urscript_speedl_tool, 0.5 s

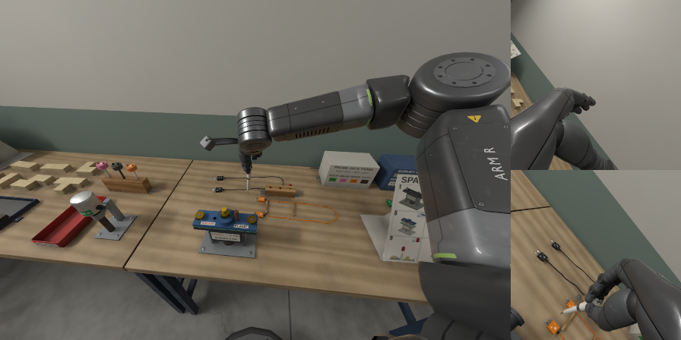R -23 346 436, 6 100 6, -18 -5 98, 1, tips 16 37 123, 23 48 123, 6 57 126, -10 43 56, -22 42 51. L -264 -18 187, 50 8 86, 84 19 -50, 96, tips 15 12 123, 21 -106 124, 4 -106 125, -13 -107 122, -28 -104 102. Base. Head -15 38. Camera 1430, 0 63 78, 100 -1 0

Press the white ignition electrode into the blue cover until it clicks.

speedl(in_tool([0.183, -0.116, -0.072, -0.04, -0.08, -0.11]), a=5) # right
rq_move(255) # right
set_thumb([0.000, 0.000, 0.000]) # right
set_index([0.000, 0.000, 0.000]) # right
set_middle([0.000, 0.000, 0.000]) # right
set_ring([0.000, 0.000, 0.000]) # right
set_little([0.000, 0.000, 0.000]) # right
speedl(in_tool([0.000, -0.001, -0.001, 0.00, 0.00, 0.00]), a=5) # left
rq_move(0) # left
set_thumb([0.000, 0.000, 0.000]) # left
set_index([0.000, 0.000, 0.000]) # left
set_middle([0.000, 0.000, 0.000]) # left
set_ring([0.000, 0.000, 0.000]) # left
set_little([0.000, 0.000, 0.000]) # left
set_base([0.000, 0.000, 0.000])
set_head([0.00, 0.00])
